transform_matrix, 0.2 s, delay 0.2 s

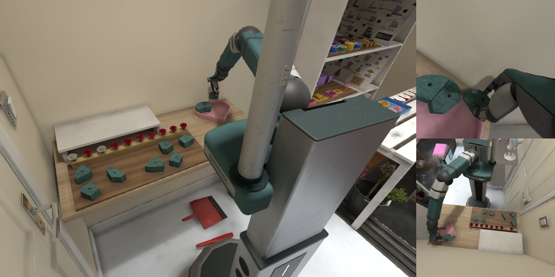R 784 -174 110, -2 -12 -99, 100 -8 -1, 22, tips 15 20 124, 15 70 125, 6 43 70. Base. Camera -331 417 734, 70 -36 -61, -41 -91 6
matrix: 0.082 0.997 -0.015 0.784 0.989 -0.083 -0.122 -0.174 -0.122 -0.005 -0.992 0.110; gripper: 0.022; thumb: 0.015 0.020 0.124; index: 0.015 0.070 0.125; middle: 0.006 0.043 0.070
base: 0.000 0.000 0.000

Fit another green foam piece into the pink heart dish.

matrix: 0.100 0.995 -0.009 0.792 0.987 -0.101 -0.122 -0.190 -0.123 0.003 -0.992 0.088; gripper: 0.019; thumb: 0.016 0.022 0.124; index: 0.015 0.068 0.125; middle: 0.006 0.043 0.071
